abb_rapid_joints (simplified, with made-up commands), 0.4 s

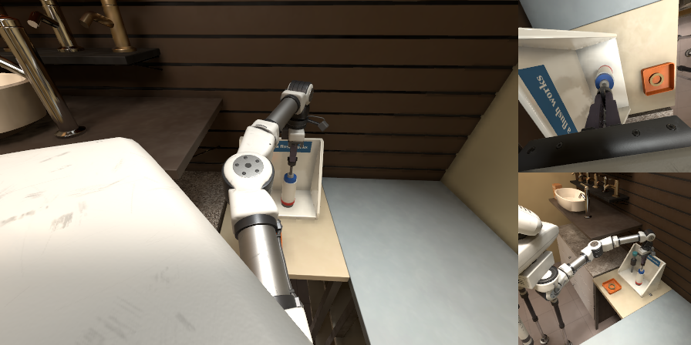R joints -68 104 88 46 82 100 -114, 722 474 1100, 1 1 -100, -70 -71 -1, 6. Torso joints 688. Base. Head 50 36. Camera 226 67 1495, 52 62 -59, 77 -64 0
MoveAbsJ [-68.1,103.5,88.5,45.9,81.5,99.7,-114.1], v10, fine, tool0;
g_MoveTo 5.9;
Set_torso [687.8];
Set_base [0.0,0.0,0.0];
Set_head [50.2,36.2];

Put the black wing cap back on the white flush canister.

MoveAbsJ [-69.0,102.1,89.0,47.8,81.9,98.2,-115.0], v50, fine, tool0;
g_MoveTo 0.2;
